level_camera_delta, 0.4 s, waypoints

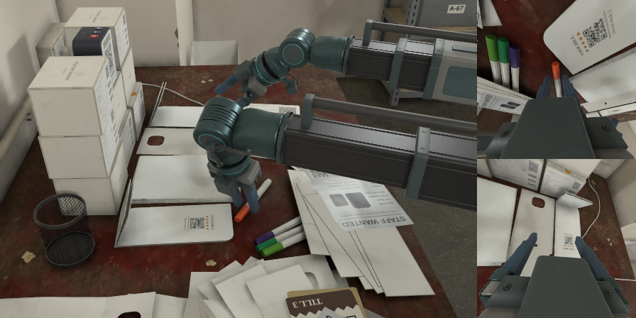R -43 540 983, -68 68 28, 7 -32 95, 80. L 16 598 703, 18 92 34, -87 -1 49, 24. Camera 621, 0 58 82, 100 0 0

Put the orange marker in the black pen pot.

R500500500 L501509502488500506500
